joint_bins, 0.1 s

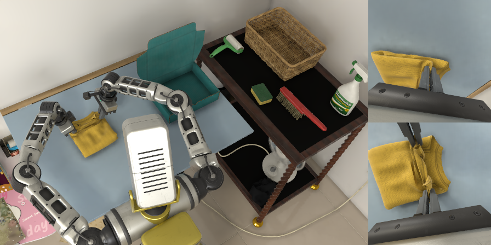R joints 108 13 -117 58 -51 69 -56, 580 -47 46, 6 29 -96, 100 2 7, 5. L joints 106 21 -110 64 -60 70 -53, 574 83 40, 7 -29 -95, 100 2 7, 4. Torso joints 218. Base. Camera -394 256 1460, 45 -35 -82, -53 -85 7

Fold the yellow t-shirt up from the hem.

127 126 129 123 128 130 126 50 128 127 128 125 128 129 127 52 128 128 128 128
